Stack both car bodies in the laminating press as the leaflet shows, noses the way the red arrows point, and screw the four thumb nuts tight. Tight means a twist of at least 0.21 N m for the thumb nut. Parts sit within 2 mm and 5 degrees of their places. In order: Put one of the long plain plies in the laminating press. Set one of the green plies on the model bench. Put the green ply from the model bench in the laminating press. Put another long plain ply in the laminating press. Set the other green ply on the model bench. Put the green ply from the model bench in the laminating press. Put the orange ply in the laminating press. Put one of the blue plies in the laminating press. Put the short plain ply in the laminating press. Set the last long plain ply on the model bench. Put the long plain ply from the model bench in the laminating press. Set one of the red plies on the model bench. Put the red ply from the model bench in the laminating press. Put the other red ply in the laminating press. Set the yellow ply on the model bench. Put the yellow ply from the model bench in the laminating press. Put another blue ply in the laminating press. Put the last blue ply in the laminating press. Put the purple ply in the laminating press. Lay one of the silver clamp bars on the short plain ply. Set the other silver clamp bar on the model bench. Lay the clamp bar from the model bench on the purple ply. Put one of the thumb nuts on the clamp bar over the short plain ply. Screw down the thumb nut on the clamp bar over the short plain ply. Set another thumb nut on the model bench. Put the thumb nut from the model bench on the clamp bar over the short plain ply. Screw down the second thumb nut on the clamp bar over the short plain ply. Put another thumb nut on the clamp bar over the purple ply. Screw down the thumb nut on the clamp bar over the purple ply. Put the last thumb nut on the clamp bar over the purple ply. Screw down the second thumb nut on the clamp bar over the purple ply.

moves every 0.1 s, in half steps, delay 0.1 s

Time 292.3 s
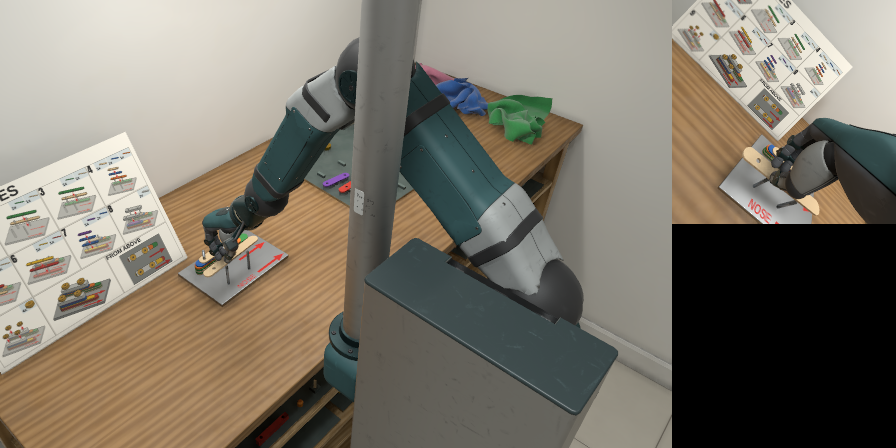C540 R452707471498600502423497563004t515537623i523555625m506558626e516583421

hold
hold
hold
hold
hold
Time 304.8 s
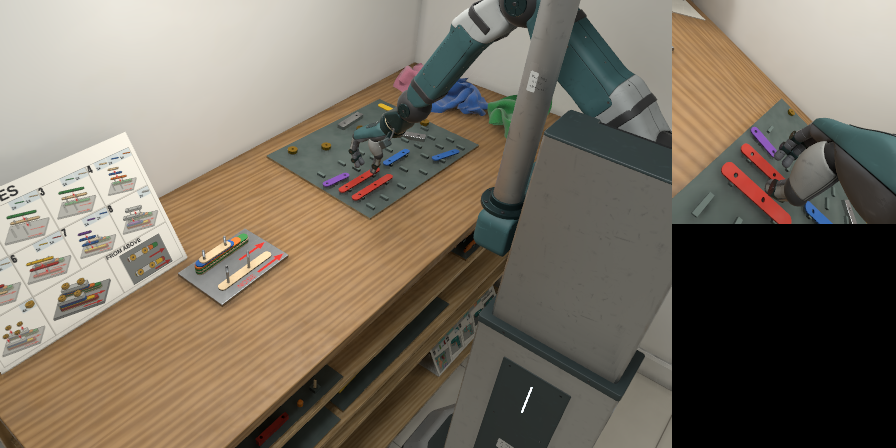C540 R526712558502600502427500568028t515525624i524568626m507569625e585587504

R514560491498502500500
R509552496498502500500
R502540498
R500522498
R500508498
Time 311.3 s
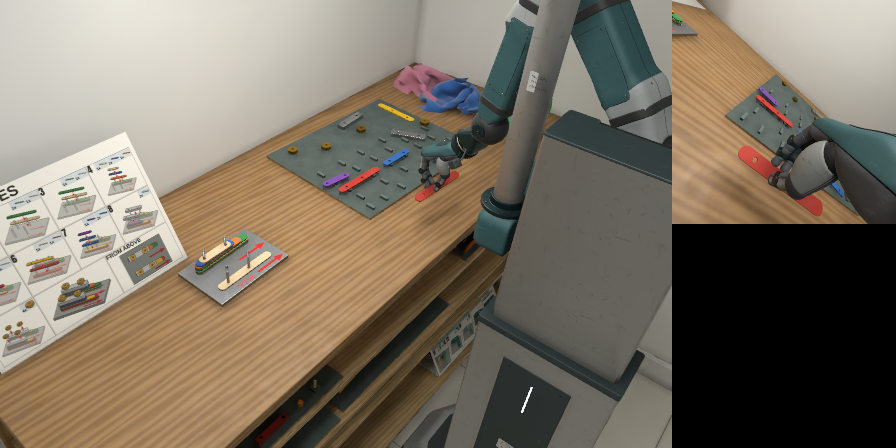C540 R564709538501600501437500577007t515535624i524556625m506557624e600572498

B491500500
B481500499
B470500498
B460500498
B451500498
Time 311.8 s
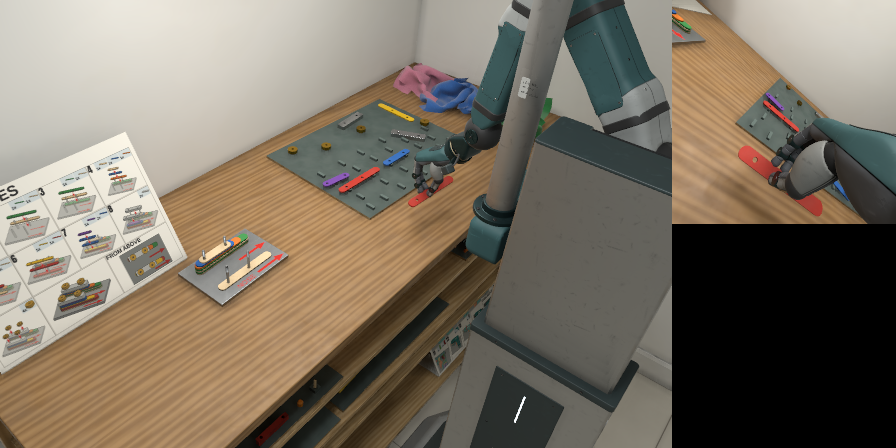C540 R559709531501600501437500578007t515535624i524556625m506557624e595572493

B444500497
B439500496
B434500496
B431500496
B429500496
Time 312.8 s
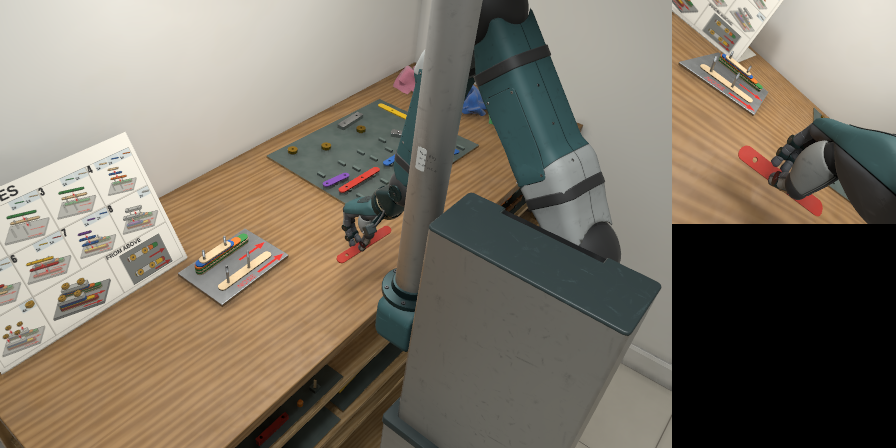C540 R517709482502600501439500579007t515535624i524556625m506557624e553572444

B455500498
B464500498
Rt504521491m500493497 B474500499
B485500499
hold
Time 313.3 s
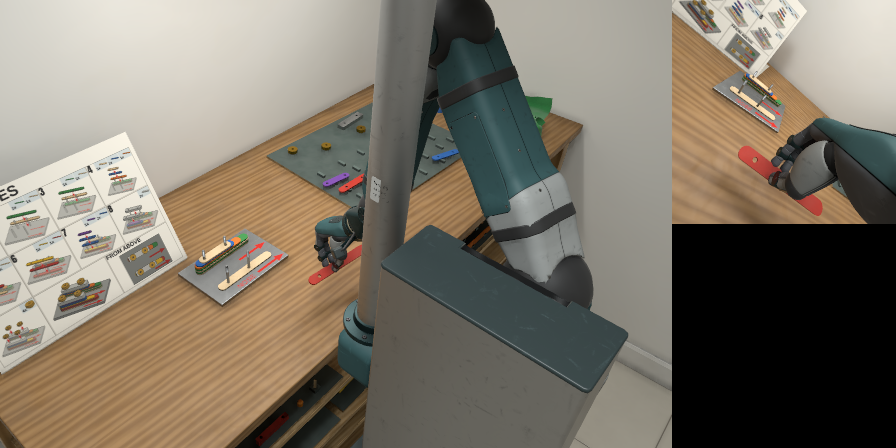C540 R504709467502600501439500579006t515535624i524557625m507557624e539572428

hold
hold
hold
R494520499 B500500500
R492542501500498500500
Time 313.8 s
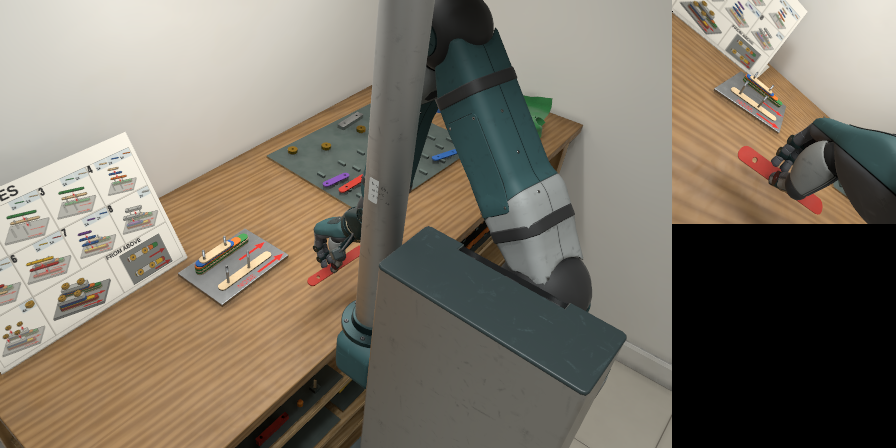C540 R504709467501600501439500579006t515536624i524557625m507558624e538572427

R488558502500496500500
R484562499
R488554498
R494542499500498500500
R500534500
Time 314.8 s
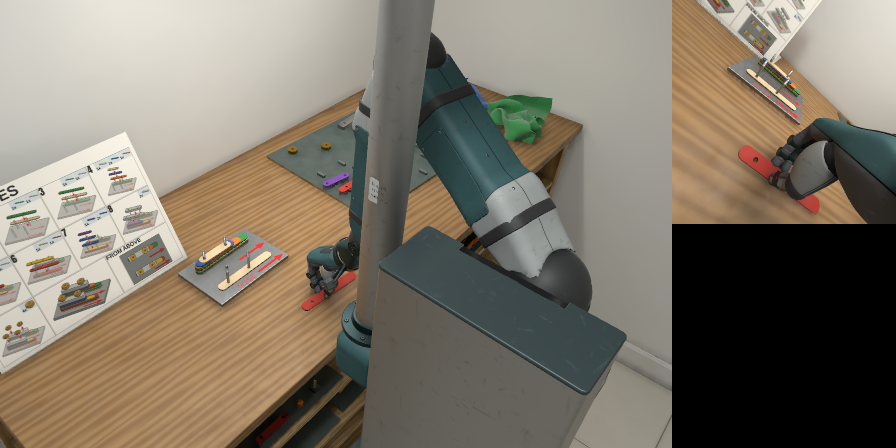C540 R501728467502600501437500578007t515536624i524557625m507558624e528588438

Rt501505498i499498499m500498499
Rt500499500i500501500m500501500
Rt500497500i500503500m500503500
Rt500495500i500505500m500505500
Rt500494500i500507500m500505500
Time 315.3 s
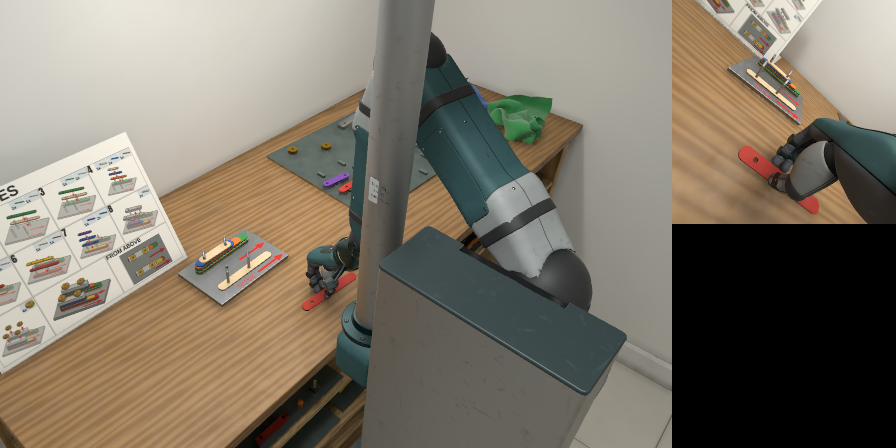C540 R501728468502600501437500578012t515533624i524560625m507561625e528588438

Ri500505500
Rt500498501
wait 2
R500498500t500501500
R500480500
R500458498
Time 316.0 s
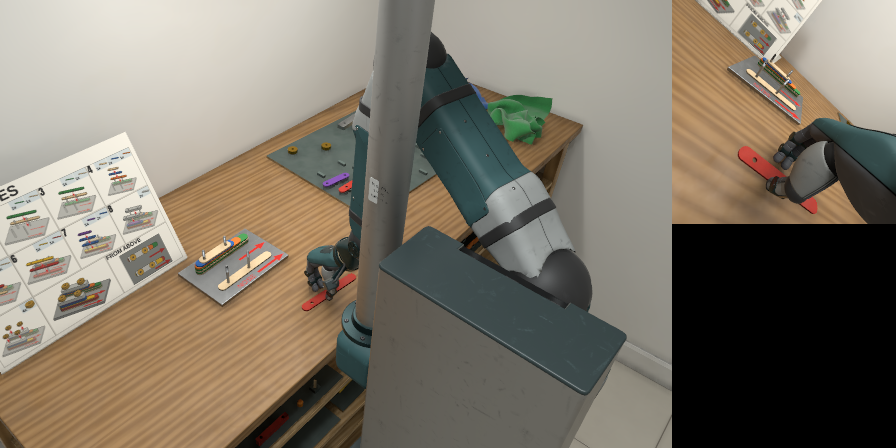C540 R501728468502600501437500578021t515529625i524565625m507564625e528588438

R502438498
R500430498502498500500
R499436494504494501500
R500450488506492499500
R500472490
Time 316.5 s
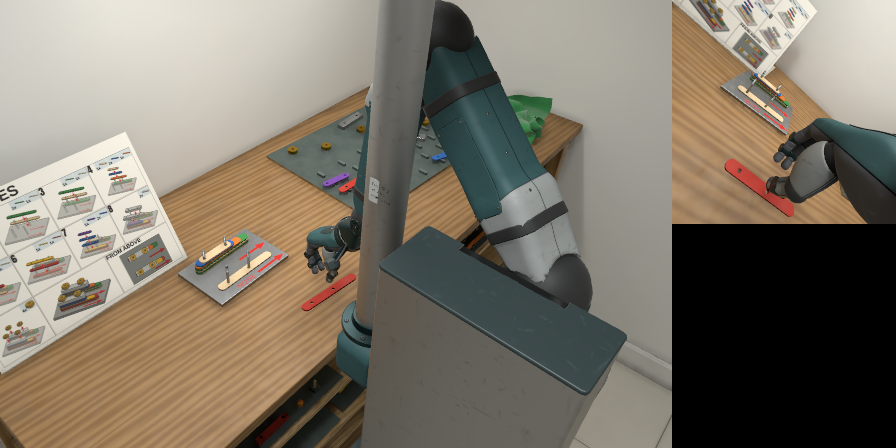C540 R501712467502600503435498576020t515529624i524565625m507564625e535574427

R501490496502498500500
hold
hold
R498524500
R498548500
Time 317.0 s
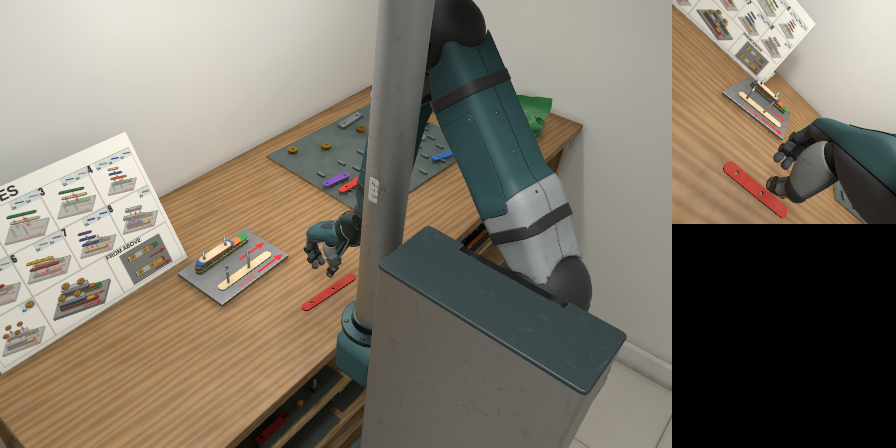C540 R501710466502600505434497575020t515529624i524565625m507564625e536573426

R498564502498502502500
R500566502
R502556500
R502542498
R500522498
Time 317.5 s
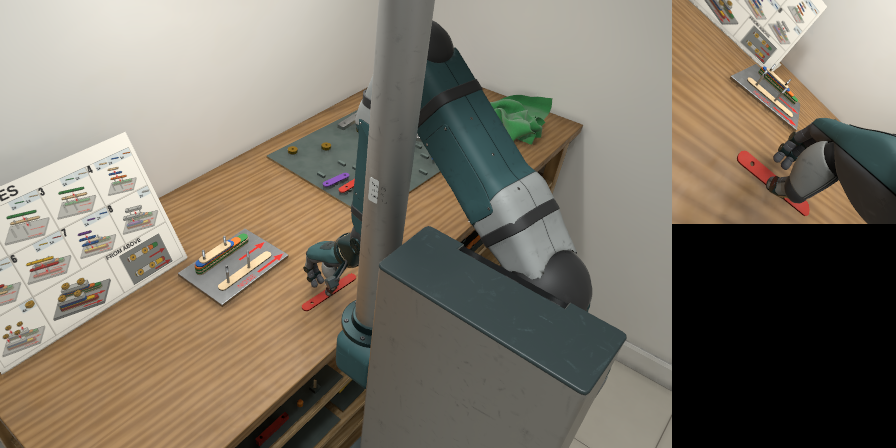C540 R501726466501600504435498576020t515529624i524565625m507564625e528587436

R500508500
hold
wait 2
R500502500
R500504500
R500506500
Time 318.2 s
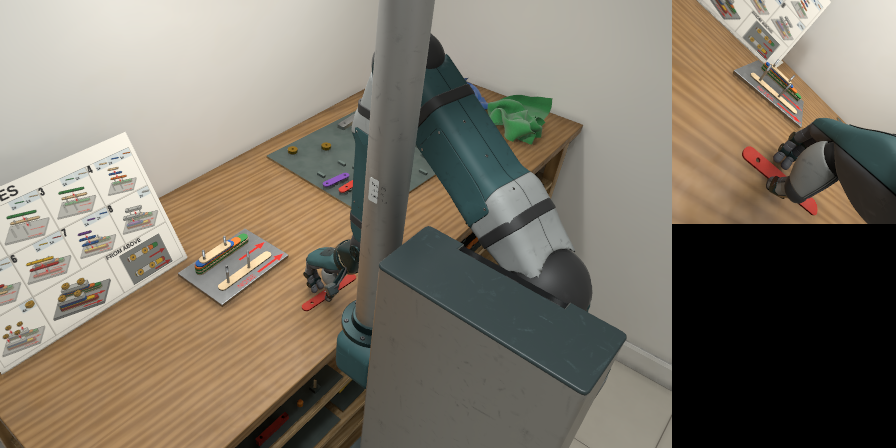C540 R501728466501600504435498576020t515529624i524565625m507564625e527588437

R500506500
R500506498
R500500500500500500500
hold
hold
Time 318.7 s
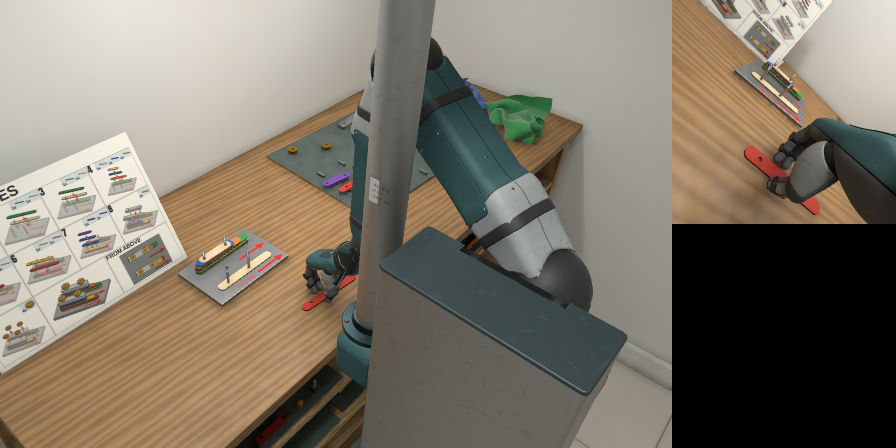C540 R500728466501600504435498576020t515530624i524565625m507564625e527589437

hold
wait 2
R502500498t500505500i500495500m499496500
hold
Ri500495500m500496500
Ri500495500m500496500
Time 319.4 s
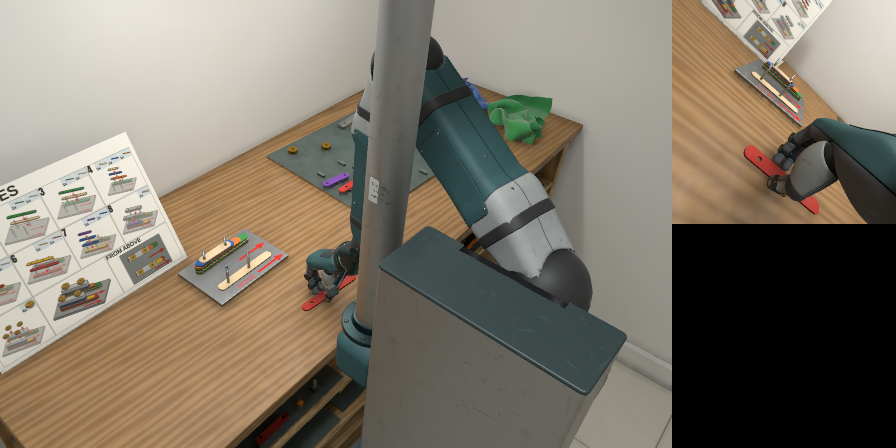C540 R501728466501600504435498576013t515533624i524561626m506561625e527588437

R500502500t500499500i500500499m500496501
R500504500i500501500m500495500
R500506500m500495500
R502508498m500495500
Rm500495500
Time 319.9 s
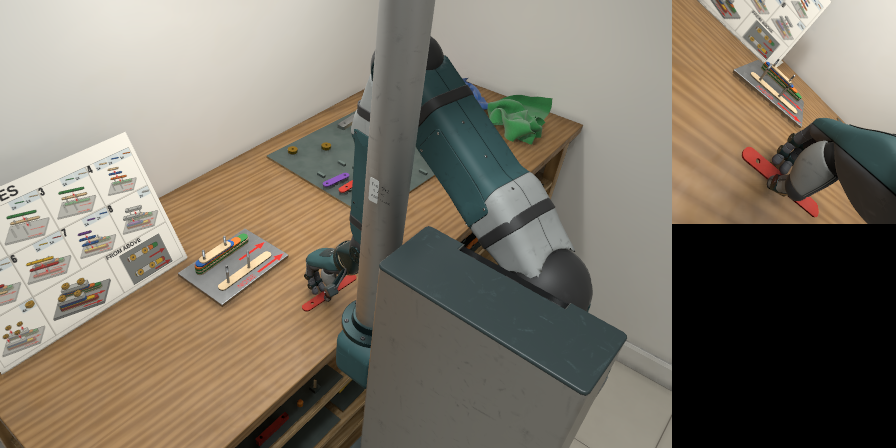C540 R500728466501600505435497576013t515531625i524561626m507557625e527589437

R503508496t500503499i500498499m500499499
R503508496t501508498i499496499m499497498
R503506496t501512497i499494499m499495498
Rt501513497i499495499m499494498
R502506498
hold
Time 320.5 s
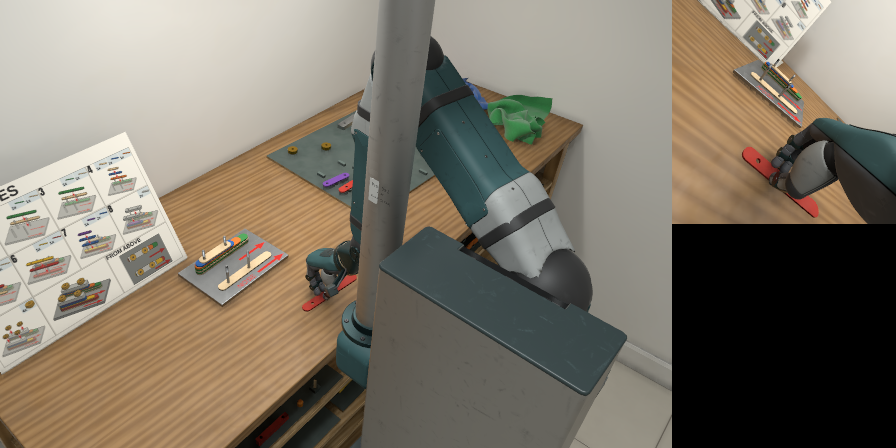C540 R500728466501600504435497576005t515536624i523555624m506557625e527589437

R502508498i500499499m500493497
hold
hold
R500500500500500500500
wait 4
Rt501507497i499500500m499494497
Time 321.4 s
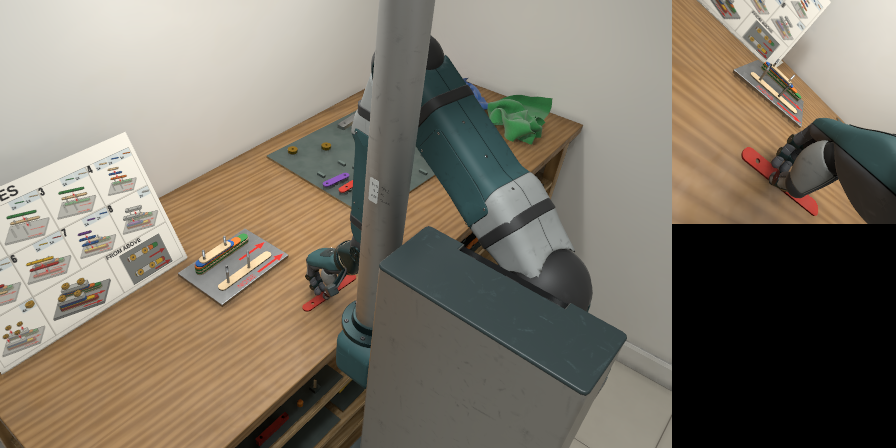C540 R501728466501600505435497576004t515536624i523555624m507557626e527588437

Rt501501499i500504501m500500499
Rt500494500i501509501m500506499
Rt500492501i501510502m500508500
Rt500491501
hold
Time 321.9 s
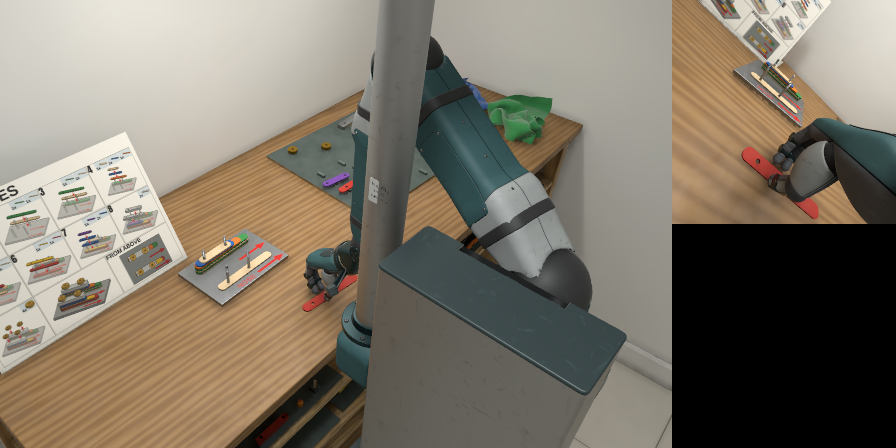C540 R501728466501600504435497576020t515530624i524565626m506564625e527588437

Rt500498500i500501500
hold
Rt500501500
hold
R500492500
R500478498
R502458498
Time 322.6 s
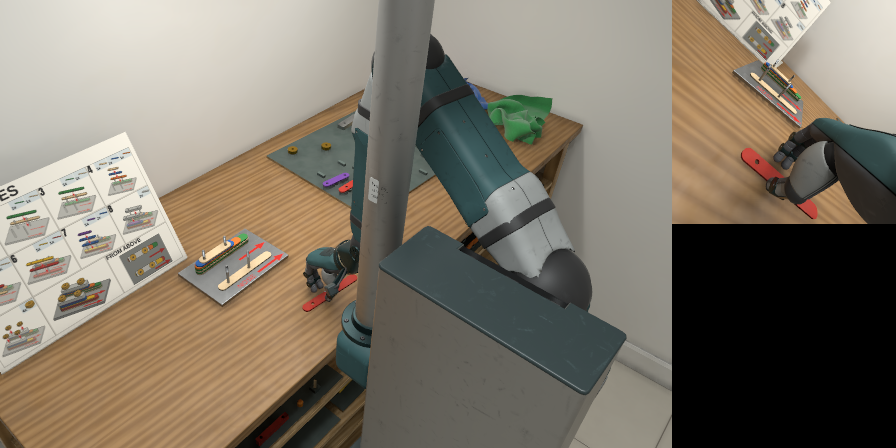C540 R500726466501600505435497576022t515528624i524565626m506565625e528587436

R502438498498502500500
R502432498
R502438498
R500458500
R500480500
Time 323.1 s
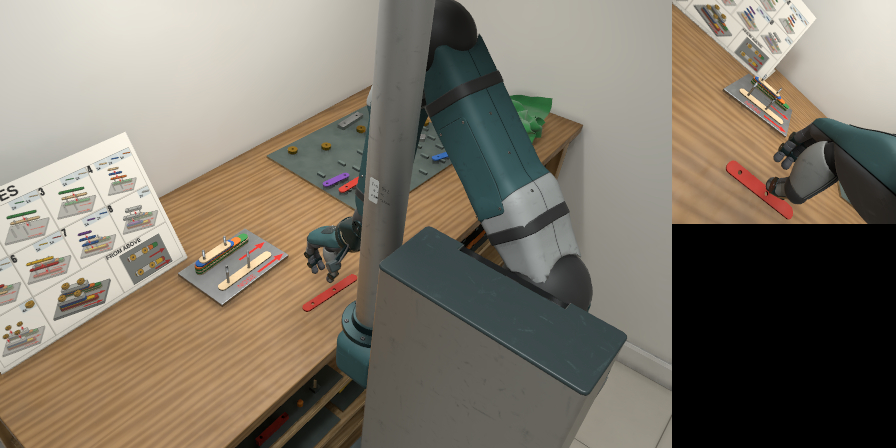C540 R501712466501600504435497576022t515528624i524565626m506565625e534575429

hold
hold
hold
R500496500502498500500t500501500i500499500m500499500
R500492498502496498500
hold
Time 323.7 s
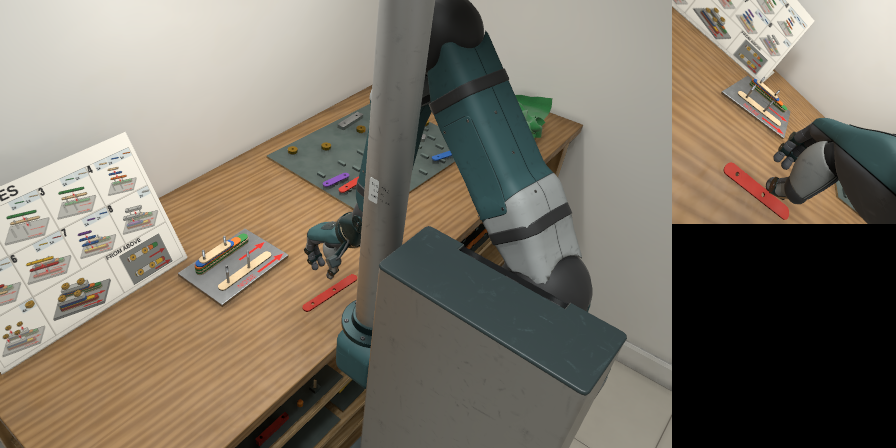C540 R501710466501600504435497576021t515529624i524565626m506565625e536573426

hold
hold
hold
hold
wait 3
R500524498
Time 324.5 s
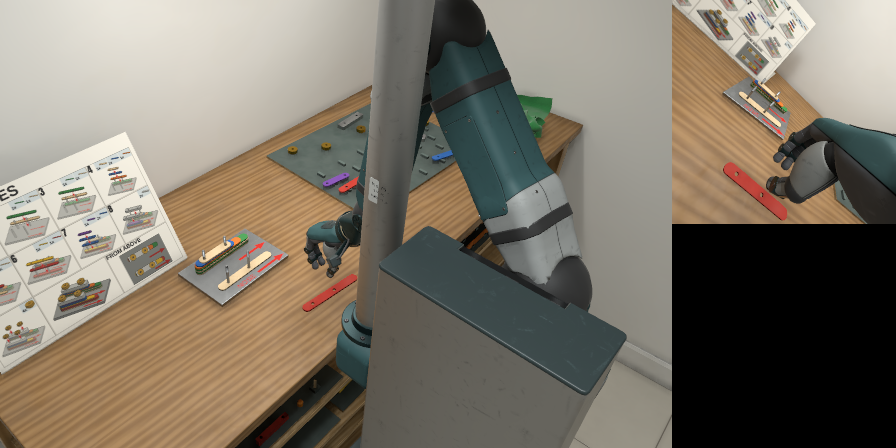C540 R501710466502600505434498575020t515529624i524565626m506564625e536573426

R500548498500502502500
R500564500
R500566502500502502500
R502556500
R502542498
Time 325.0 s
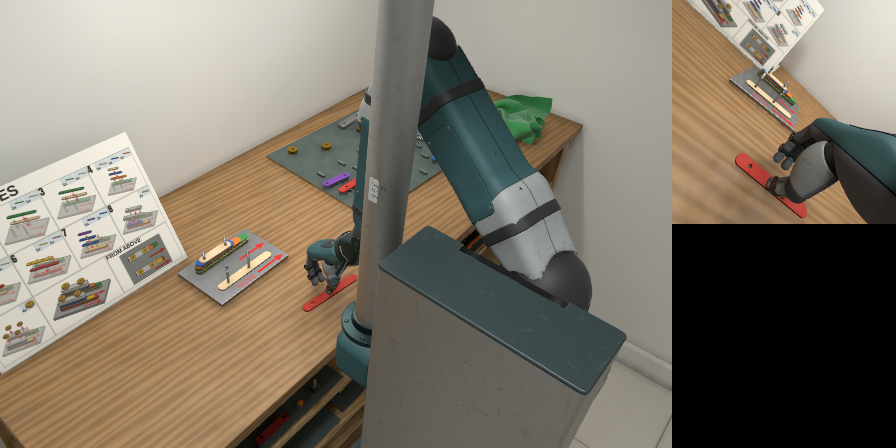C540 R501723466501600504435497576020t515529624i524565626m506564625e530582434

R500522500
R500508500
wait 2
R500500500
R500504500
R500506498
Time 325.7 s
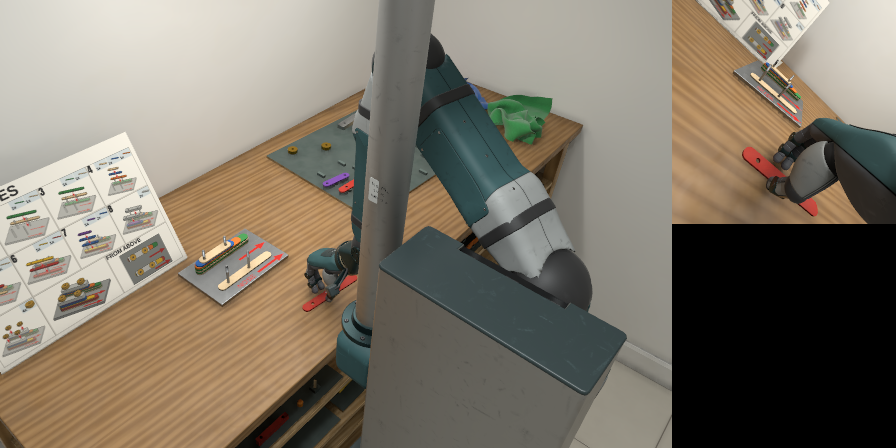C540 R501728466500600504435497576020t515529624i524565626m506564625e527588437

R500506498
R500506500
R502506500
R500500500
hold
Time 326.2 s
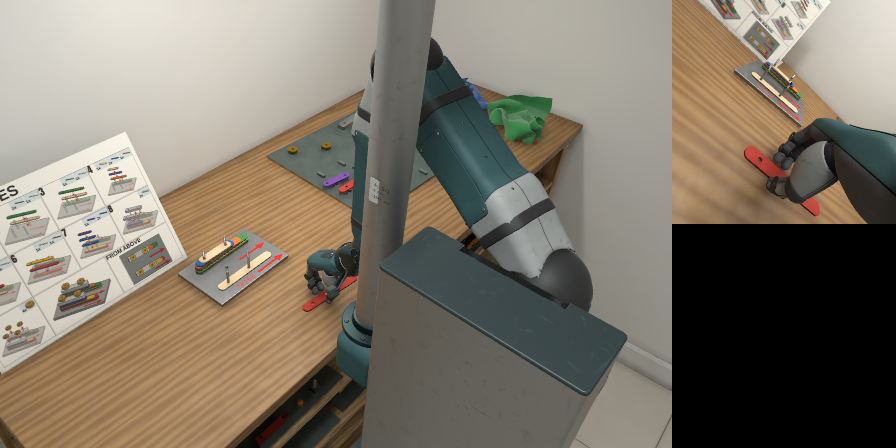C540 R501728465500600504435497576020t515530624i524565626m506564625e527589438

R500500500
hold
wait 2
Rt500504500i500494500m500495500
R502500500
Rt500504500i500494500m500495500
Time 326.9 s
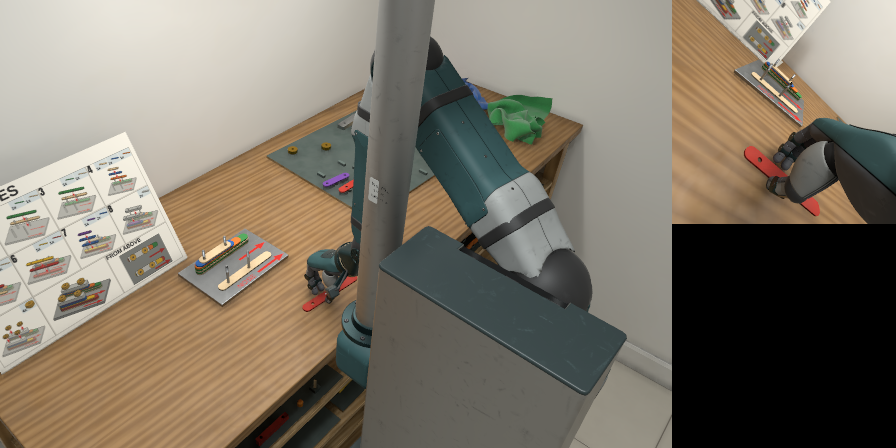C540 R501728465500600504435497576016t515531624i524562626m506562626e527589437

Rm500494500
R500504500i500497499m500499499
R500506500t500506498i499496498m500498498
R502508500
R500508500t501508498i499496499m500497499
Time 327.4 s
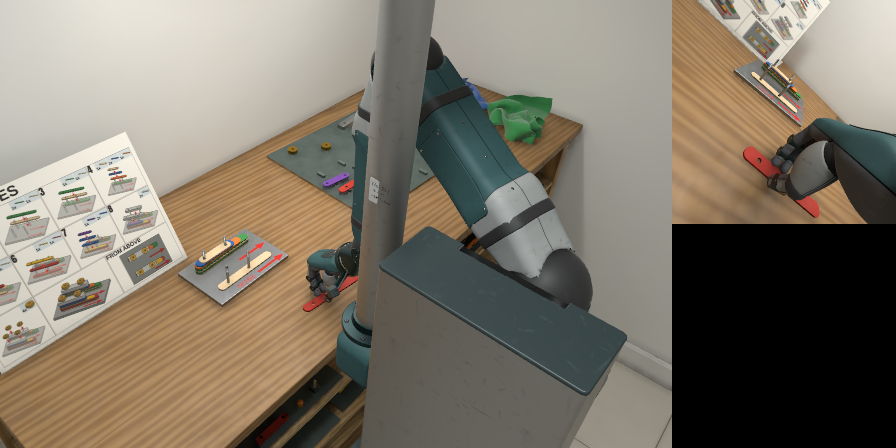C540 R501728466500600504435497576008t515534624i524557625m506558625e527589438

Rt501507498m500496499
Rt501507498i500496499
Rt501508498m499496499
hold
R502506498498500500500t501510497i499496499m499495498
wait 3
R500492500500500500500
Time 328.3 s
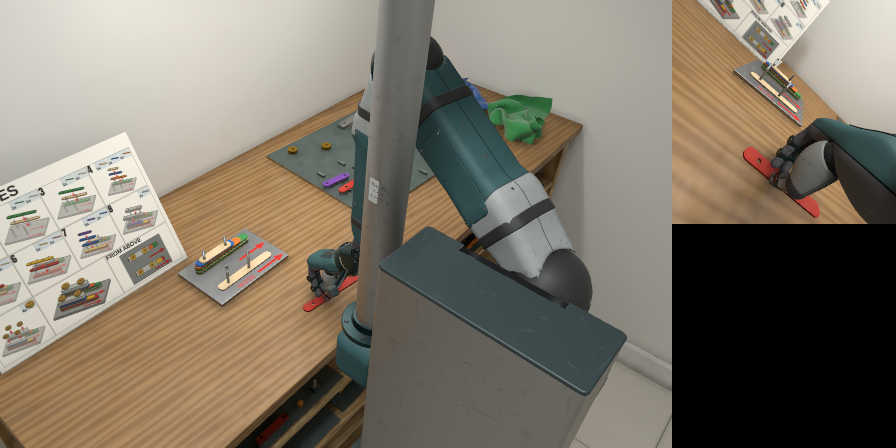C540 R501728466500600504436497576005t514536624i523554625m506558625e527589437

R502482500
R502462500
R498444502
R478434509500498500500
R456440519498494500500
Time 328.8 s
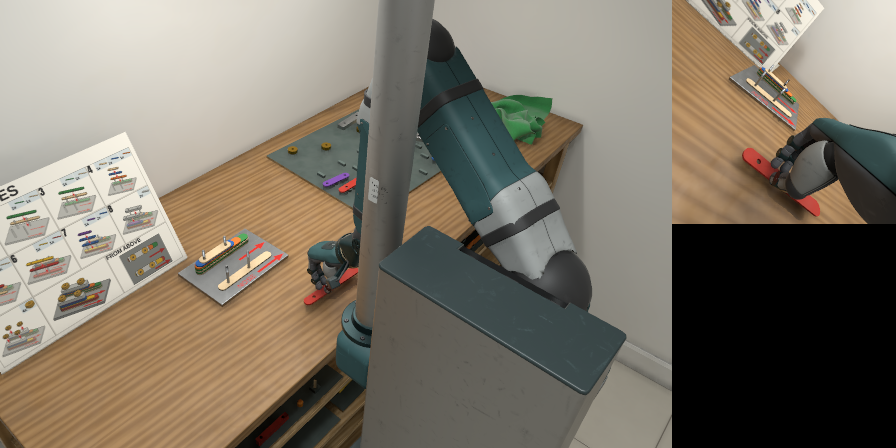C540 R500719466500600504436497576005t514536624i523554625m506558625e532579431

R432458531498492500500
R414474538500490500500
R406482541500490500500
R406484541500492500500
R411484538500492502500
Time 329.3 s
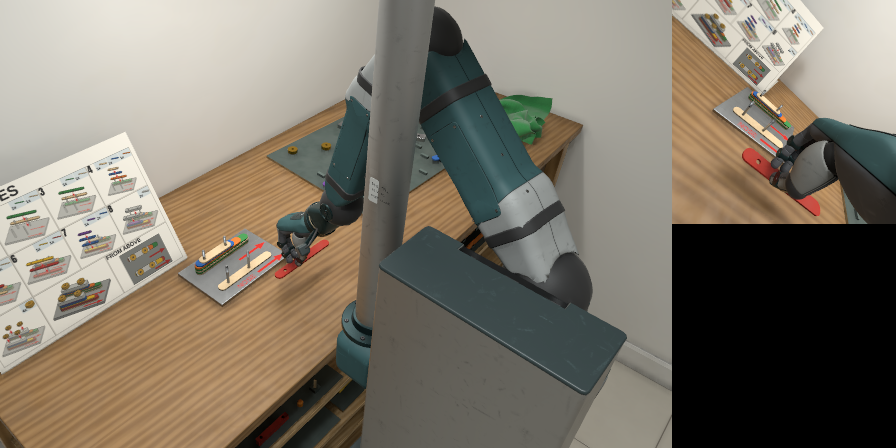C540 R481710476501600504430498571004t514536624i523554625m506558625e528579428

R417486535502494502500
R432488529502494502500
R448490520
R472494510500498500500
hold
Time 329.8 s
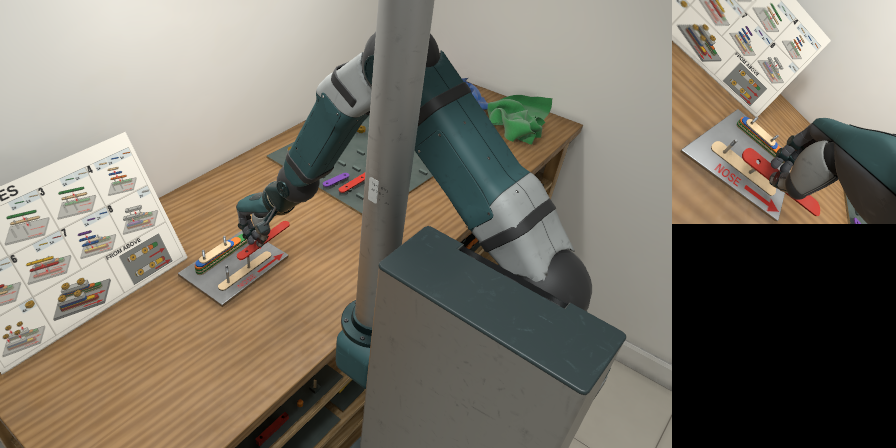C540 R464708483500600504427497568004t514536624i523554625m506558625e524583429

hold
R500500500
B500500499
B500500489
B500500472
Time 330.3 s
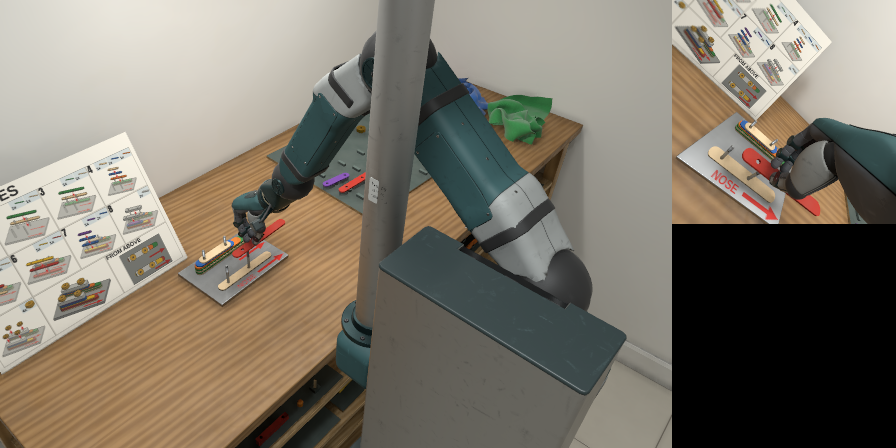C540 R464707485500600504427497568004t514536624i523554625m506558625e524584429

R504498501 B500500453
B500500443
R502500500 B500500441
R500500500 B500500449
B500500464
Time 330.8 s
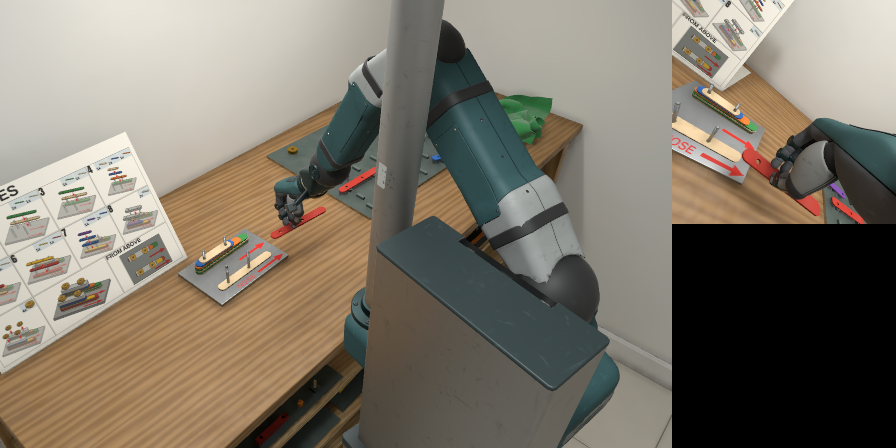C540 R485707500501600504440497580004t514536624i523554625m506558625e533584434

B499500483
R498500498 B492500496
B483500502
B480500501
B487500501
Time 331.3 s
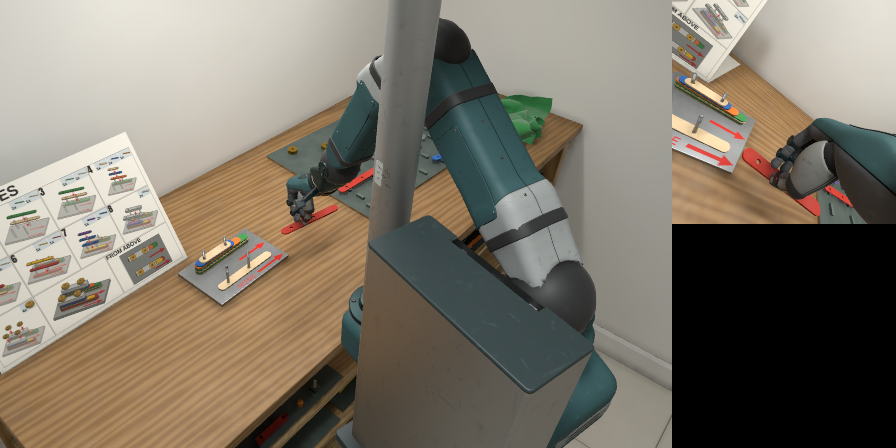C540 R487707500501600504443497582004t514536624i523554625m506558625e534584434

B495500508
B500500524
R498500498 B501500542
B500500556
R498498498 B500500561
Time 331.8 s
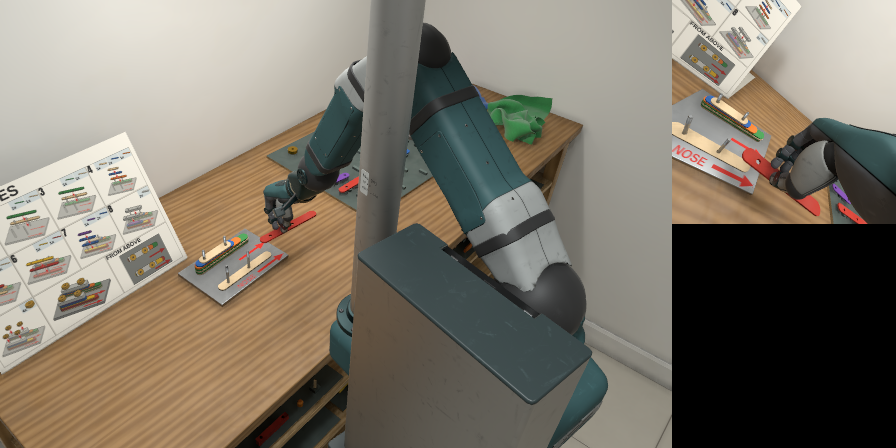C540 R474707493500600504437497577004t514536624i523554625m506558625e528584430

B500500557
B500500545
B500500527
R502500500
R504500503
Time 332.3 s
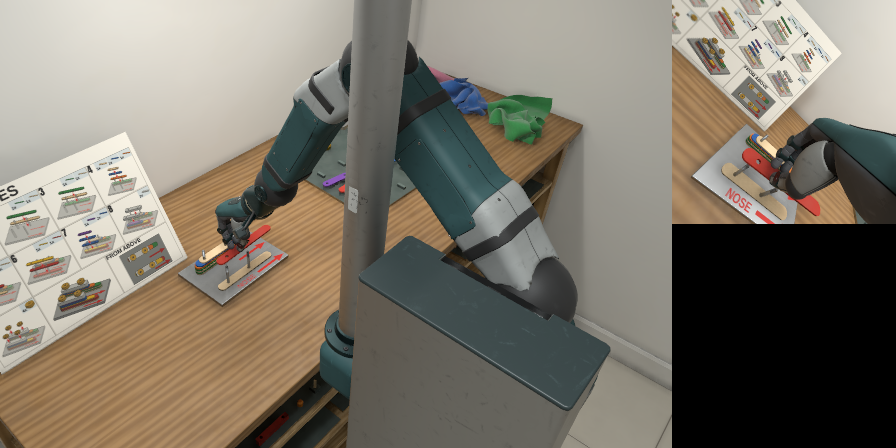C540 R455707478500600504425497566004t514536624i523554625m506558625e517584424

hold
hold
hold
R499508496498502502500
R495516493497504504500
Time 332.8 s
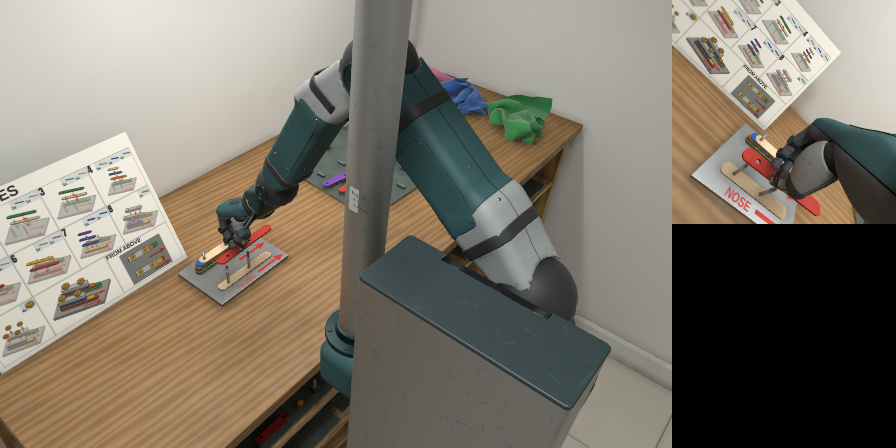C540 R456707479500600504426497567004t514536624i523554625m506558625e517584425

R495520493
R498518498
R500510500
hold
R498500498
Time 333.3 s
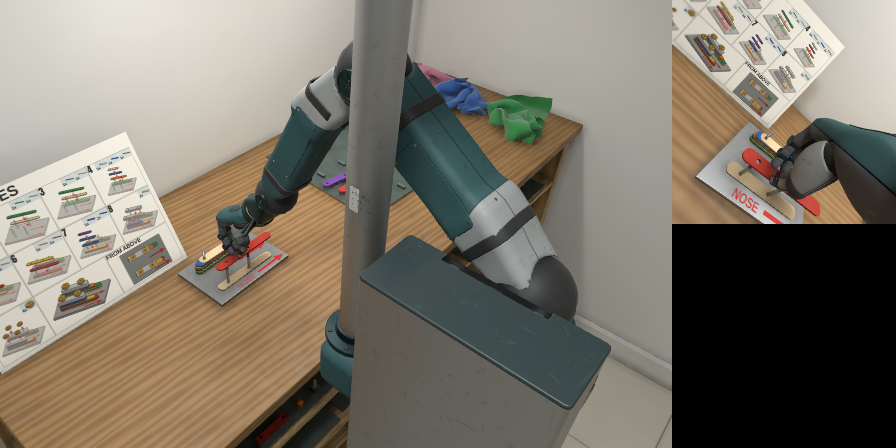C540 R455711478498600503427497568004t514536624i523554625m506558625e515586426

hold
R500500498
R502504498
R500506498502500502500
R500506498
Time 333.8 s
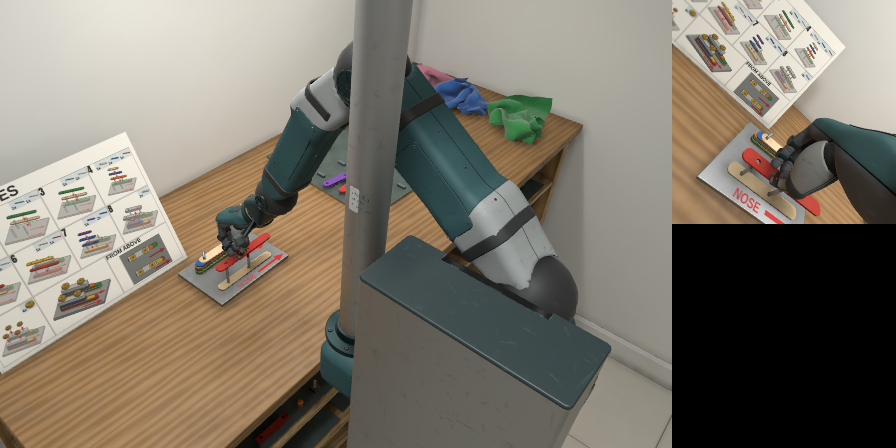C540 R455712477498600503427497568004t514536624i523554625m506558625e515586426

R500504500
R500502500
R500502502
R500502500
R503502496
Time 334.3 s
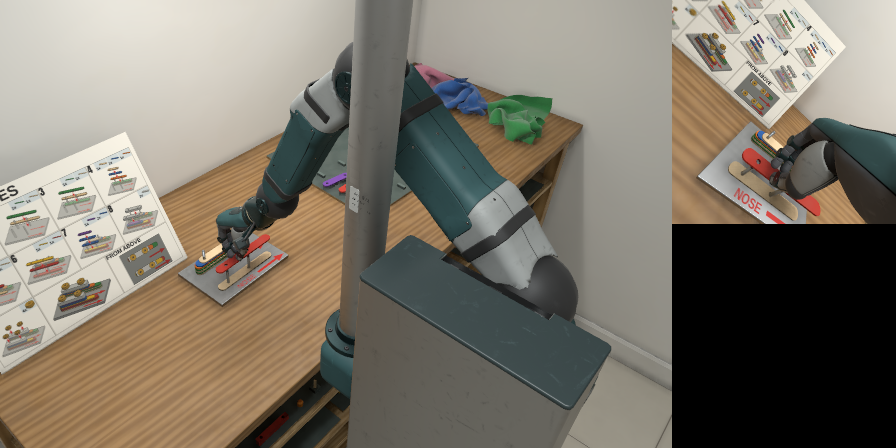C540 R455713478497600503427496568004t514536624i523554625m506558625e515587426

hold
R500500500
R498502500
R498504500
hold
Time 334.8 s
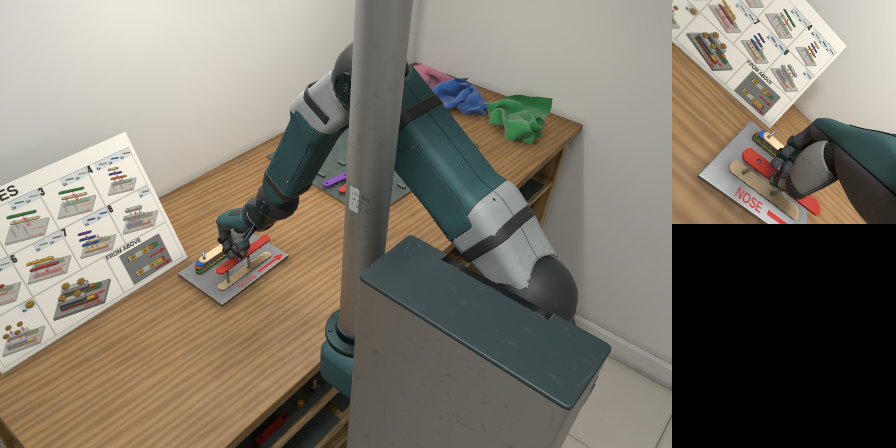C540 R455713477497600503427496568004t514537624i523554625m506558625e514588426

hold
hold
R500506500
R500510500
R500512500
R500510498
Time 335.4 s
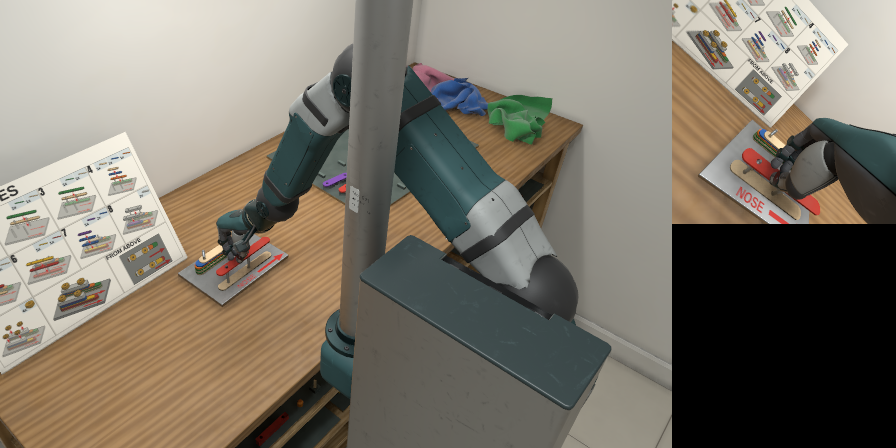C540 R455715477497600503427496568004t514536624i523554625m506558625e514589427

R500508498
R500506500
R500506500
hold
hold
